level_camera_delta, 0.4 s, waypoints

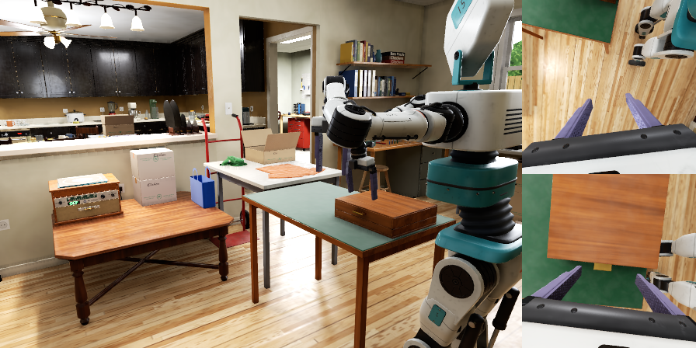R 429 412 1465, 15 98 9, 49 1 -87, 128. L 222 230 1101, -1 100 0, 79 1 -62, 79. Base. Camera 578, 0 21 98, 100 2 0

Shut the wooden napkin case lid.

R552444487495510508500 L500500500500500500549 B500500500
